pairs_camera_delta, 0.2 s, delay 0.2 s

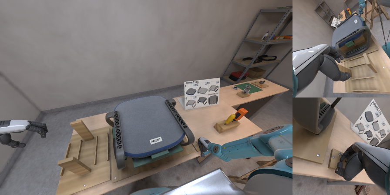R 409 381 746, 0 75 66, 8 -66 75, 0, tips 17 35 106, 19 56 108, 6 44 71. L -474 176 407, 0 75 66, -76 43 -49, 50, tips 15 -14 124, 21 -79 125, 4 -79 125. Base. Head -17 41. Camera 787, 0 -75 -66

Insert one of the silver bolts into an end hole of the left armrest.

R: position x=+0 y=-12 z=-11 thumb thumb_x=+0 thumb_y=+3 thumb_z=-1 index index_x=+0 index_y=-3 index_z=-1 middle middle_x=+0 middle_y=+0 middle_z=-4 | L: grip=+1 thumb thumb_x=+0 thumb_y=+0 thumb_z=+0 index index_x=+0 index_y=+0 index_z=+0 middle middle_x=+0 middle_y=+0 middle_z=+0 | head pan=-0.1 tilt=-0.1
